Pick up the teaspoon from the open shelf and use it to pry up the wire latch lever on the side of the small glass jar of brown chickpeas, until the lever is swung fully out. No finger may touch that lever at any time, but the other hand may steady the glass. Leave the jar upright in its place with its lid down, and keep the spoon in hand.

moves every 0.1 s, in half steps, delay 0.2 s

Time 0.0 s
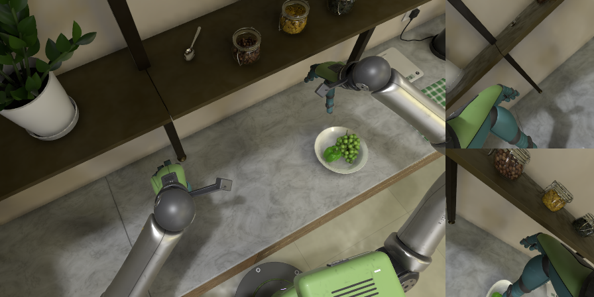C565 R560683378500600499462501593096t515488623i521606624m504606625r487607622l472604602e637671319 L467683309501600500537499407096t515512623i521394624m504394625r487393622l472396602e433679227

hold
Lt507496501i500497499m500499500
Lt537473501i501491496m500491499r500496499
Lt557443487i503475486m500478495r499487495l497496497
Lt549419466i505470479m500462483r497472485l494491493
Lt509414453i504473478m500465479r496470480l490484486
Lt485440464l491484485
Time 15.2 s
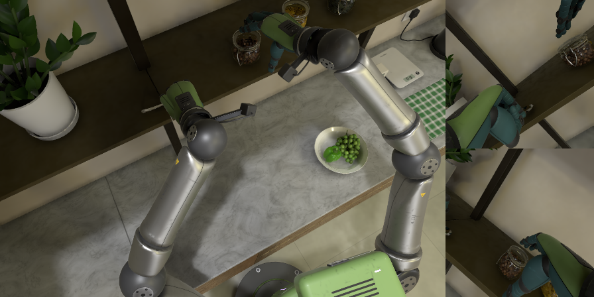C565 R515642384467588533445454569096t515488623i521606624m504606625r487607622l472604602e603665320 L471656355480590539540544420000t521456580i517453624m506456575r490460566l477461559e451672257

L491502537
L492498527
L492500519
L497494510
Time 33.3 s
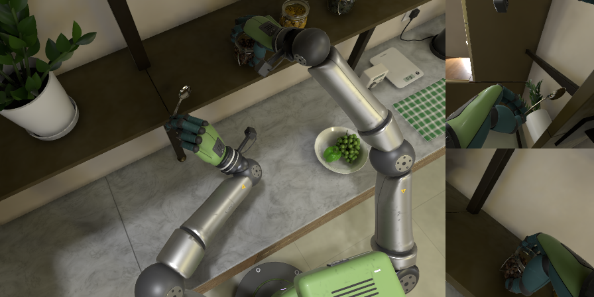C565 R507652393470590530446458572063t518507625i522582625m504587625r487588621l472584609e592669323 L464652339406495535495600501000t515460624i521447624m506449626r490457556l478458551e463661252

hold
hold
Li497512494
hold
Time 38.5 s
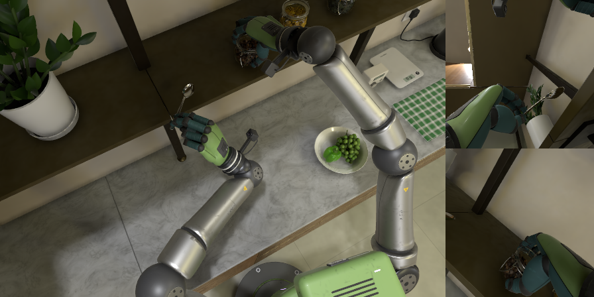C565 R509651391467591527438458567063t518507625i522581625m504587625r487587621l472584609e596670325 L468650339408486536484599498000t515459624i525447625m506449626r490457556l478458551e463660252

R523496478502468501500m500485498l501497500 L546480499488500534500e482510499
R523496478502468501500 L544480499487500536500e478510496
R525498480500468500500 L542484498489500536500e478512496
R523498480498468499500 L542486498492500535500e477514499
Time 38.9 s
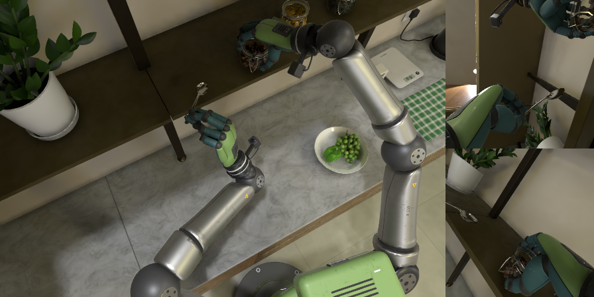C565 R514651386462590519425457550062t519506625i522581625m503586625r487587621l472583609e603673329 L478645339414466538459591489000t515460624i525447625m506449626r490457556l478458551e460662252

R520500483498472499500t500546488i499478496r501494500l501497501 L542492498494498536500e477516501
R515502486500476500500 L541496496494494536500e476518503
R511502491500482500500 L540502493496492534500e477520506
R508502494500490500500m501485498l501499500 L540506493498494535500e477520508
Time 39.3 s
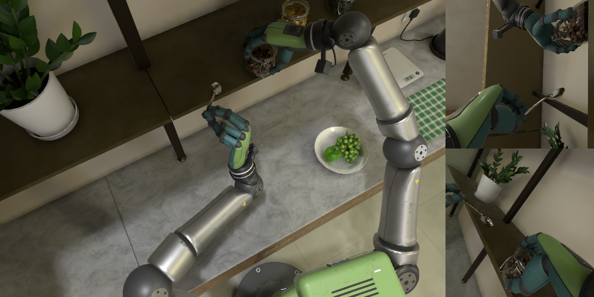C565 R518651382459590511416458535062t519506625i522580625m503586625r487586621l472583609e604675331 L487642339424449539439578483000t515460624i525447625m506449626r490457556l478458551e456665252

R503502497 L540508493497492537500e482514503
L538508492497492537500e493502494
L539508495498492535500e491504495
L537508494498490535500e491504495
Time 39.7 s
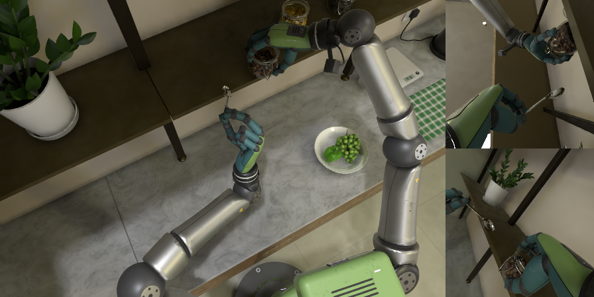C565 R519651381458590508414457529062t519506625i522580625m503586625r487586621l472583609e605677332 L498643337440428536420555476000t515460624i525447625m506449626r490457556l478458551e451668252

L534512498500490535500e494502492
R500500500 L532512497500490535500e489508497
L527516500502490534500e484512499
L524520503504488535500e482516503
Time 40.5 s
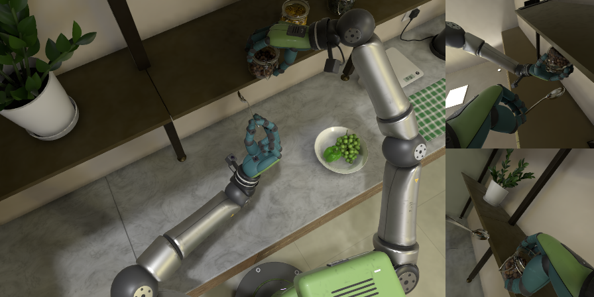C565 R519651381458591508414458528062t519506625i522580625m503586625r487586621l472583609e604676332 L513650336479406527408509462000t515460624i525447625m506449626r490457556l478458551e446672252

L519522506507488533500e488510498
L519522506507486533500e486512498
L515524506507486533500e482518499
L514524508509488534500e486514498
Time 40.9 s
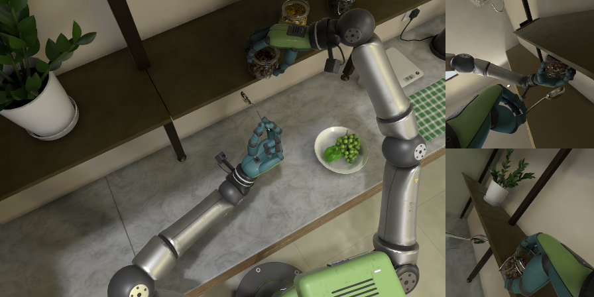C565 R519651381458591508414458528062t519506625i522580625m503586625r487586621l472583609e604676332 L518655338502402521413488453000t515460624i525447625m506449626r490457556l478458551e444675252

L512524510509488532500t503467483i496511495e492508498
L509526511509486532500e487514500
L506526514511486533500e490512499
L504526516511488533500i497514494e489512501
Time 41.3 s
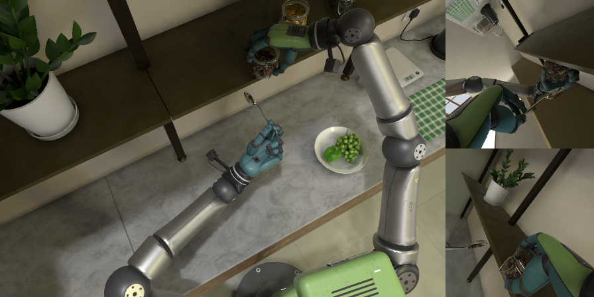C565 R519651381458591508414458528062t519506625i522580625m503586625r487586621l472583609e604676332 L521660339525404515423471443000t515460624i523447625m506449626r490457556l478458551e441678252

L504526516511488533500e489514501
L502526515514488531500
L502526513514488531500e498502499
L504526514511488533500e492508500
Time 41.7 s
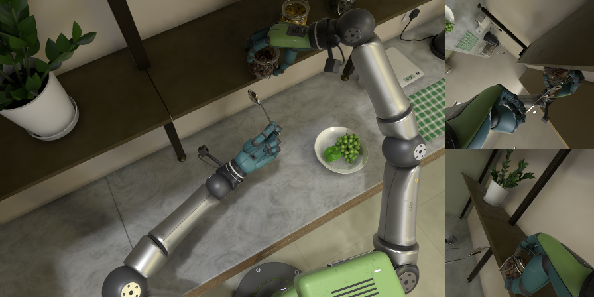C565 R519651381458591508414458528062t519506625i522580625m503586625r487586621l472583609e605676332 L523667343546412510438460433000t515459624i522446625m506449626r490457556l478458551e439680253

L502526515511486533500i498515493e494506498
L502526515514488531500
L504524516514488531500i497513493e498502501
L501522517514488531500t502467482i496510495e496504501
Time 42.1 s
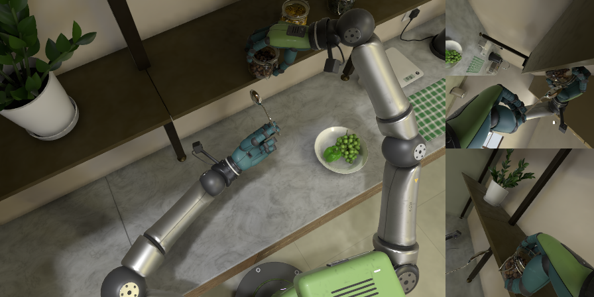C565 R519651381458591508414458528062t519506625i522580625m503586625r487586621l472583609e605676332 L524672345563423508453454425000t515460624i524447625m506449626r490457556l478458551e438681252

L497520516514488531500
L497516518516488532500i497514494
R499504502 L497514518516490532500
R497510503 L494514519516490532500e502498501
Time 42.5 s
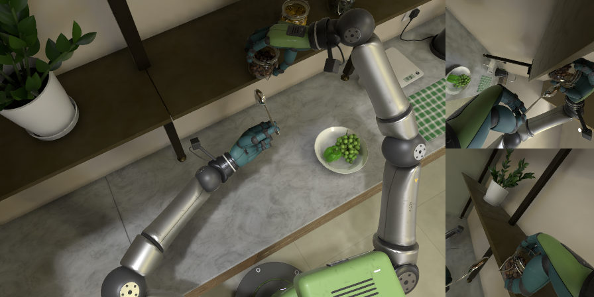C565 R519651381458591508414458528062t519506625i522580625m503586625r487586621l472583609e604676332 L524678349581442507474454415000t515459624i523446625m506449626r490457556l478458551e439680252

R497514503 L494514519516490530500t501469483i498516492e499502502
R496520505 L492514519516490530500
R496524507 L494512519516488532500
R495526509 L496514520516488532500t501468483i498514493
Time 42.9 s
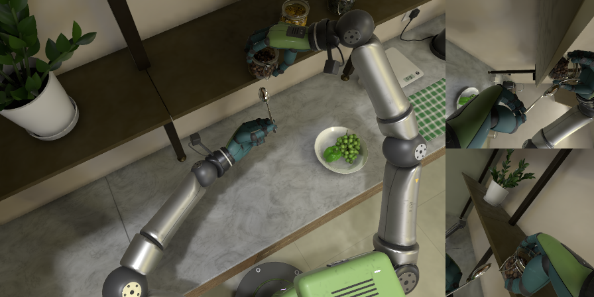C565 R519652381458590508414457528062t519507624i523581625m503587625r487586621l473584609e605677332 L523682353592462507491461409000t515459624i523446625m506450625r490457556l478458551e440679252

L494514521516490530500
L494514521516490530500i497513494
L497514518513490527500i497511495
L497510516510492522500
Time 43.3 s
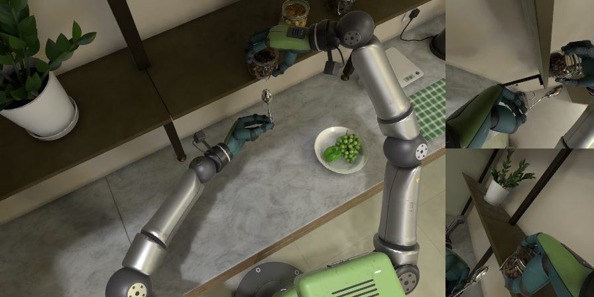C565 R519652381458590509414457528062t519507624i523582625m503587625r487587621l473584609e606677332 L522686357598484512507472404000t515460624i524447624m506450625r490457556l478458551e444675252

L497508511508494515500i497513494
L498506508505496510500
hold
hold
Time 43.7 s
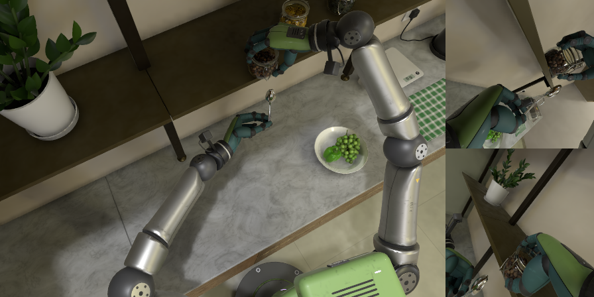C565 R519652381458590509414457528062t519507624i523582625m503587625r487587621l473584609e606677332 L522688360599496516515480403000t515459624i523446625m506450625r490457556l478458551e445674252

hold
hold
hold
L501502504
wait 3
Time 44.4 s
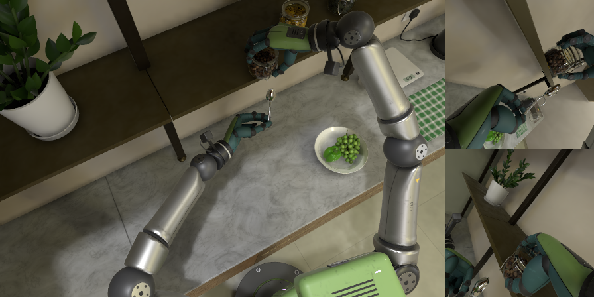C565 R519652381458590509414457528062t519507624i523582625m503587625r487587621l473584609e606677332 L522688360599496516515480403000t515459624i522446625m506450625r490457556l478458551e445674252

R493530510 L497502510504500501500
R493534510 L493502517508498500500
R490538512e521514513 L489502528511498497500
R490542514 L487500536515496498500
L490498534515496498500
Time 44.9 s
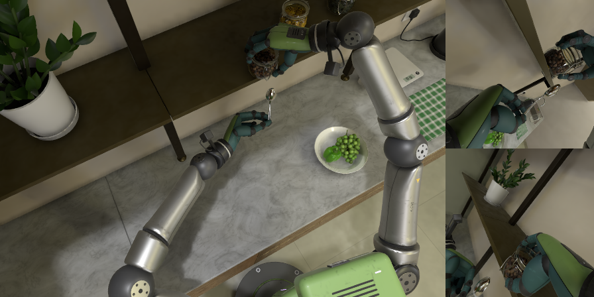C565 R519652380458590509414457527062t519508624i523583625m503588625r487587621l473585609e607677332 L521688362599496516516484403000t515459624i522446625m506450625r490457556l478458551e443678256

L491494529513498500500
Rr501494500l500496501 L493494523510500501500t500468483i498514494
L497496518508500500500
L497500511
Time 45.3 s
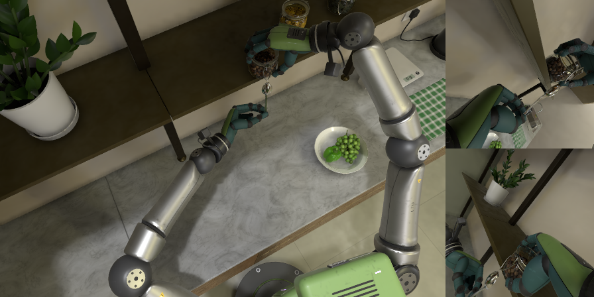C565 R519652380457590509414457527062t519509624i523583625m503589625r487588621l473585609e607677332 L520687368598494518517494402000t515459624i522446625m506450625r490457556l478458551e440685261

hold
hold
Li497513494
hold
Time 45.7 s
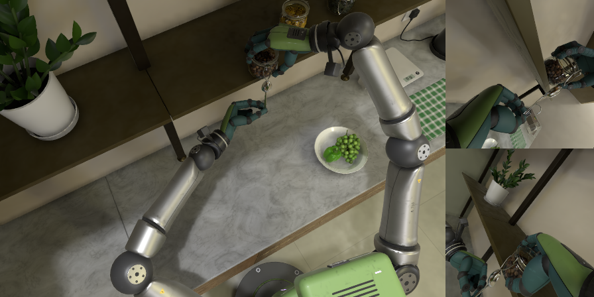C565 R519652380458590509414457527062t519509624i523583625m503589625r487588621l473586609e607677332 L519687370598493517517497402000t515460624i523447625m506450625r490457556l478458551e440686262

hold
L498502506
hold
L498504506
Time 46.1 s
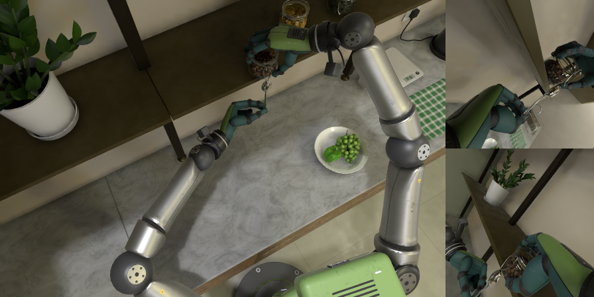C565 R519652380458590509414457527062t519509624i523583625m503589625r487588621l473586609e607677332 L519687370598493518517497402000t515459624i523446625m506450625r490457556l478458551e440686262

hold
hold
hold
L498496508504500501500
L496492513508500502500
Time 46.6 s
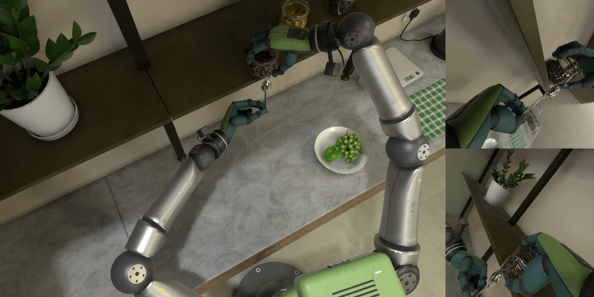C565 R519652380458590509414457527062t519509624i523583625m503589625r487588621l473586609e607677332 L519687370598493518517497402000t515459624i523446625m506450625r490457556l478458551e440686262

L495490517510502503500
L493488517512502502500
L495490515510500501500
L496492513508500500500
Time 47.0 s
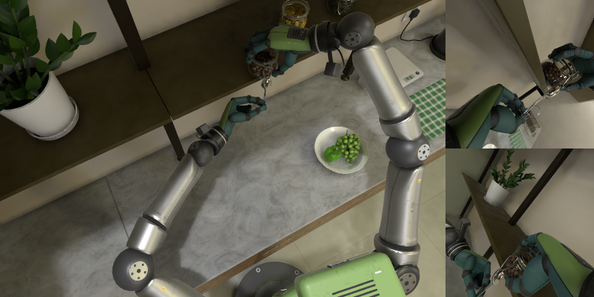C565 R519652380458590509414457527062t519509624i523583625m503589625r487588621l473586609e607677332 L518685372599494516516505401000t515459624i523446625m506450625r490457556l478458551e441687264

hold
L498500506t499468483i498514493
hold
hold
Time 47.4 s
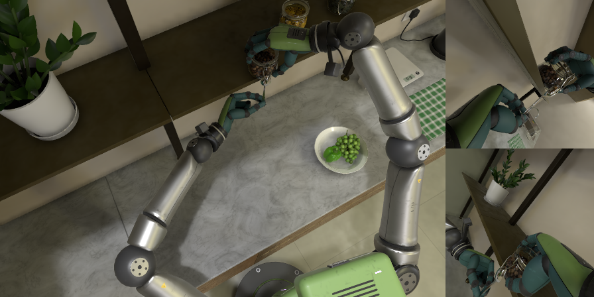C565 R519652380458590509414457527062t519509624i523583625m503589625r487588621l473586609e607677332 L518683373599494516516509402000t515459624i523446625m506450625r490457556l478458551e441688266

L498498506502500501500i497513495
L498496508504500501500
L498496508506500500500
L498496508
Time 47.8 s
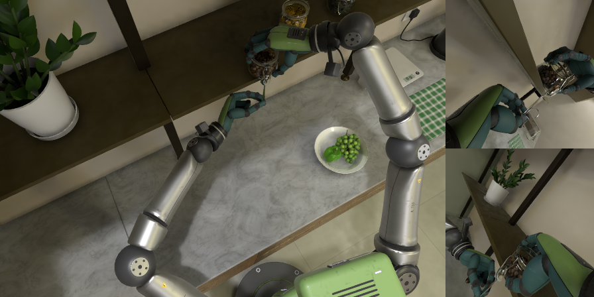C565 R519652380458590509414457527062t519509624i523583625m503589625r487588621l473586609e607677332 L518683374599494516516509402000t515459624i524446625m506450625r490457556l478458551e441688266

hold
L499498504
L499500504
hold
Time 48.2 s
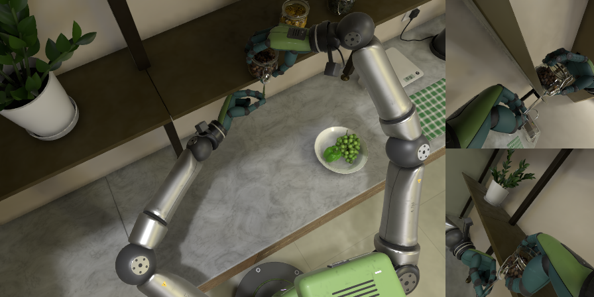C565 R519652380458590509414457527062t519509624i523583625m503589625r487588621l473586609e607677332 L518682374599493516516512402000t515459624i524446625m506450625r490457556l478458551e441689267

hold
L499496504
L499492502
L501492496494500500500
L500492492488500498500
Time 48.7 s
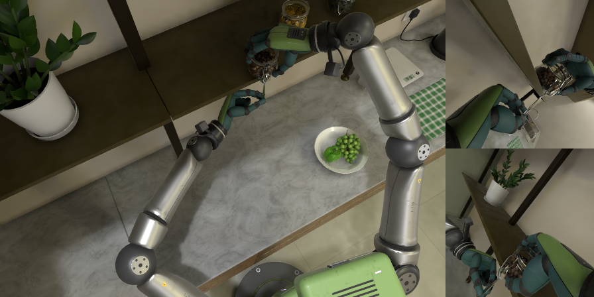C565 R519653380458590509414457527062t519509624i523583625m503589625r487588621l473586609e607677332 L518681375599493516517512402000t515460624i524446625m506450625r490457556l478458551e441688267

L502492488486500498500
L502492486486500498500
L502492488488500498500
L500492492492502498500
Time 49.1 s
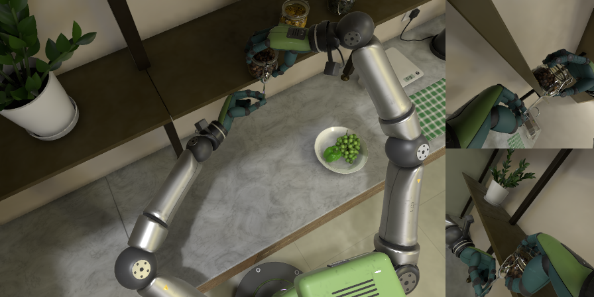C565 R519653380458590508414458528062t520509624i523584624m503589625r486589621l473586609e606677332 L518681373598494517517502402000t514459624i524446625m506449625r490457556l478458551e443682263

L501494496
hold
hold
L501494496498500499500t501469484i497513494
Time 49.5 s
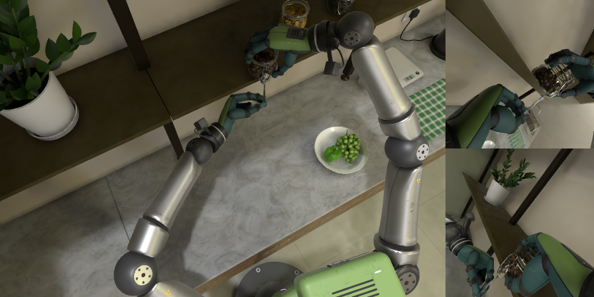C565 R519653380458591508414458528062t521509624i523584624m503589625r486588621l473585609e606677332 L518680371598494517517497401000t514459624i524446625m506449626r490457556l478458551e444680261

L502492494496500499500
L503490489490502499500
L503490484486502498500
L505488483484500497500
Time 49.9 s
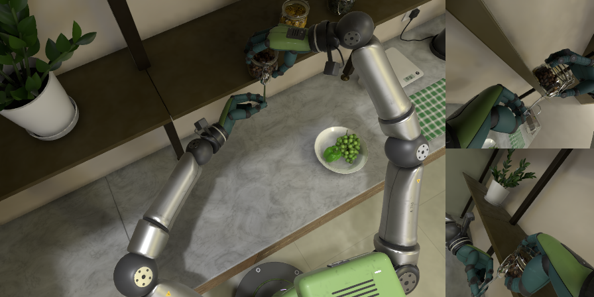C565 R519653380458591508414458528062t521509624i523584624m503589625r486588621l473585609e606677332 L518680370598494517517494402000t514459624i523446625m506449625r490457556l478458551e445679260

L503488484484500497500
L502488488489502497500
L502490492494502498500
L501490496498500499500
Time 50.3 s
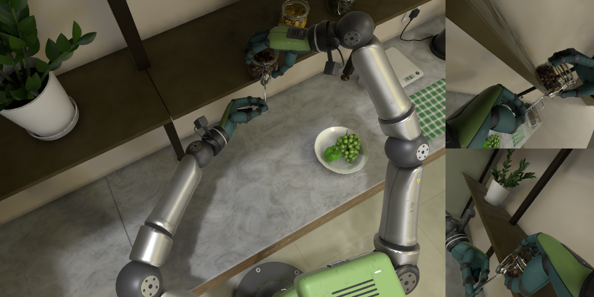C565 R519653380458591508414458528062t521509624i523584624m503589625r486588621l473585609e606677332 L519679367598494518517481403000t514459624i523446625m506449626r490457556l478458551e450670255

hold
hold
hold
L501490496499502498500e499498496
L502488492494502498500e503494490
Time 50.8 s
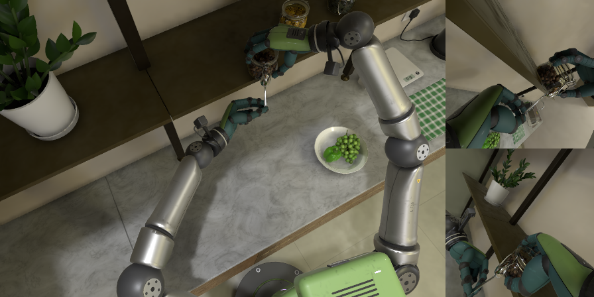C565 R519653380458591508414458528062t521509624i523584624m503589625r486588621l473585609e606677332 L519679366598494519517480404000t514459624i523446625m506449626r490457556l478458551e451670254

L503484489489500497500t502469484i497514493e511484483
L505482485482500497500e520476477
L504480480480502496500e523472473
L504480480483502495500e520476475
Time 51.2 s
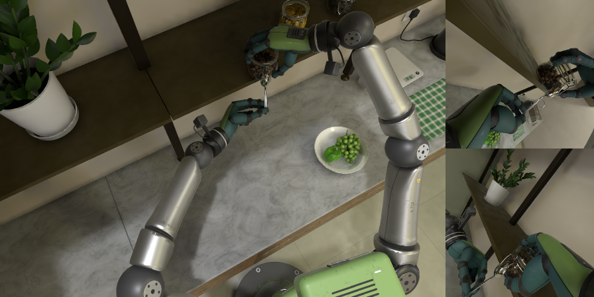C565 R519652380458590508414458528062t522509624i523584624m503589625r486588621l472585609e606677332 L519679365598494519517472405000t513459624i523446625m506449626r490457556l478458551e453667251

L505482485487500496500e514482481
L503486490492500498500e508490488
Le506494493
L502488499500502500500t503470485i497515493m498522485
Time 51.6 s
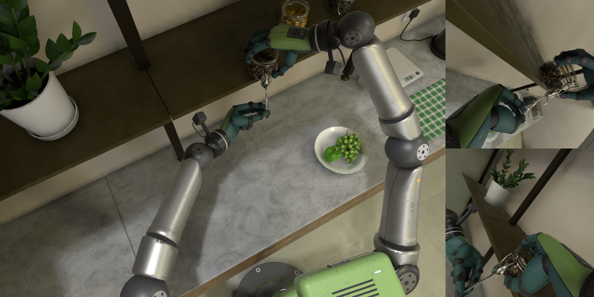C565 R519652380458590507414458528062t523510624i522585624m503589625r486588621l472585609e606677332 L520677362598494520516461409000t513459623i523446625m506448626r490457556l478458551e455664248

hold
hold
R487544517 L501488496499500498500t503471485i498517492m498523484e500498494
R487548517 L502484492492500498500e503494490
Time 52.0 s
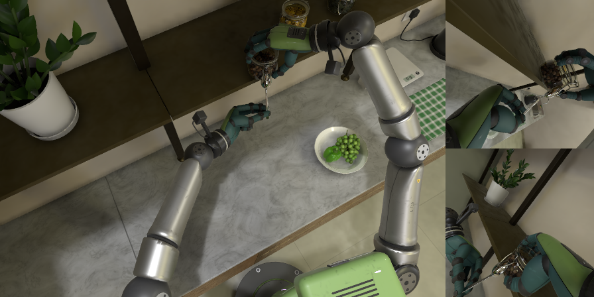C565 R519652380458590507414458528062t523510624i522585624m503589625r486588621l472585609e606677332 L520677361598495519516460410000t513458623i521446625m506448626r490457556l478458551e456663247

L503482489487500496500i500520490e513486485
R488550519 L505480485482502497500i502522489m499522485e525478480
L505476483480502496500i501521490m499523485e527478479
R486552519501502498500 L505474483480500496500i498517492e523482480
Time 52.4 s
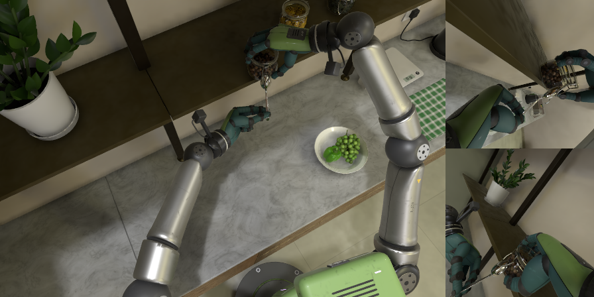C565 R519652380458590507414457528062t523510624i523585624m503589625r486588621l472585609e607677332 L520676360598495520516454412000t511458623i518446624m506448626r490457556l478458551e457662246

R486552519 L504476487485500495500t507467481m499519488e517486484
L503480490490500497500
hold
L500488500t508470483i503520491m499522486
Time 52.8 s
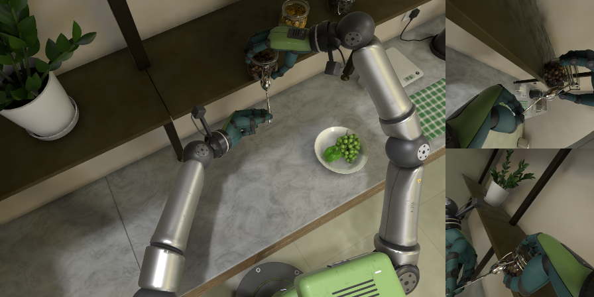C565 R519652380457590507414457528062t526511623i522586624m503590625r486588621l472584609e607677332 L521673356598495521514441420000t511456623i516445625m505447626r490457556l478458551e463658242

hold
Lt507472484
hold
L496488505502500499500
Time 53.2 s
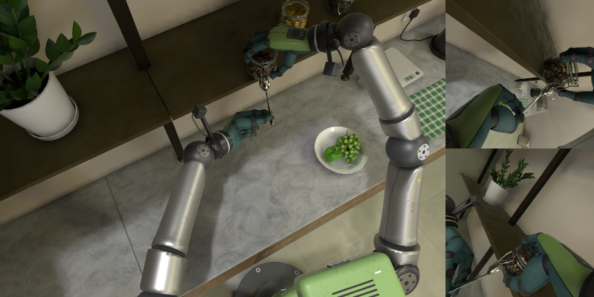C565 R519653380457590508415457529062t526512623i522587624m503590625r486588621l472584609e607677332 L521673355598496521514440421000t513456622i521443625m506447626r490457556l478458551e463657242

hold
hold
hold
hold
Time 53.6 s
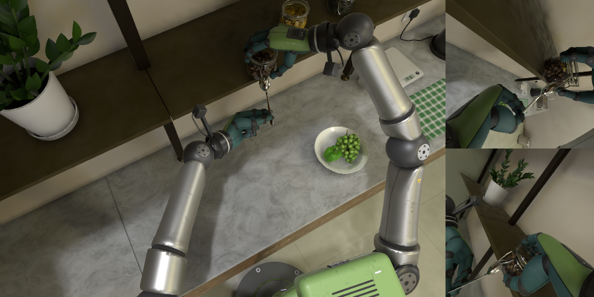C565 R519653380457590508415457529062t526512623i522587624m503590625r486588621l472584609e607677332 L522673355598496520514440421000t513456622i521443626m506447626r490457556l478458551e463657242

hold
hold
hold
hold
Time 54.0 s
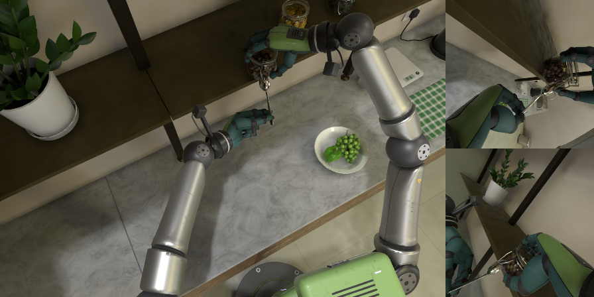C565 R519653380457590508415457529062t526512623i522587624m503590625r486588621l472584609e607677332 L522673355598496520514440421000t513456622i521443626m506447626r490457556l478458551e463657242

hold
Lt505472485
hold
hold
